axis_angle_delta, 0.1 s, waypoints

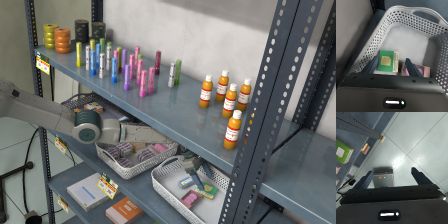R 725 -240 113, 0 0 -100, 0 -100 0, 110. L 906 294 60, 53 -32 -79, -52 -86 0, 78. Camera 621 -659 908, 9 86 -49, 99 -4 11

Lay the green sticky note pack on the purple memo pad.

right position: 0.0 0.0 -3.1
left position: 0.0 0.0 0.1; rotation: 0.56 -0.77 0.32 0.2
